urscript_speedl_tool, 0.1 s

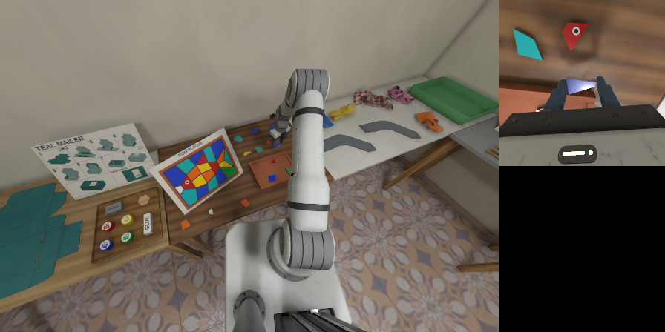R 171 758 681, 0 100 1, 83 0 56, 48. Base. Camera 820, 0 83 56, 100 0 0

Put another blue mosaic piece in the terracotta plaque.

speedl(in_tool([-0.111, -0.200, -0.003, 0.02, -0.03, -0.10]), a=5)
rq_move(153)
set_base([0.000, 0.000, 0.00])
